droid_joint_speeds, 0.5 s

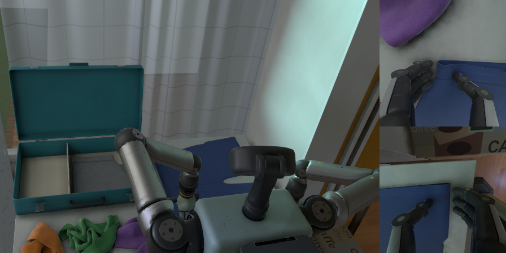R joints 113 79 -131 133 -73 -10 -40, 337 -370 18, 0 0 -100, -100 -1 0, 39, tips 0 -28 144, 23 28 146, 0 28 146, -23 28 146. L joints 106 14 -122 111 -57 4 5, 440 46 19, 1 -1 -100, 100 1 1, 39, tips 0 29 144, 23 -28 147, 0 -28 147, -23 -28 147. Torso joints 663. Base. Camera -599 484 1320, 75 -29 -59, -27 -95 13

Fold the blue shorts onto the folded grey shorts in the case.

[-0.01, -0.02, 0.00, -0.02, 0.01, 0.01, 0.00, 0.90, 0.000, 0.040, -0.012, 0.000, -0.025, -0.004, 0.000, -0.025, -0.005, 0.000, -0.025, -0.005, -0.01, -0.01, -0.01, -0.04, 0.01, 0.01, -0.03, 1.00, 0.000, -0.039, -0.013, 0.000, 0.032, -0.006, 0.000, 0.031, -0.006, 0.000, 0.031, -0.006, 0.000, 0.000, 0.000, 0.000]
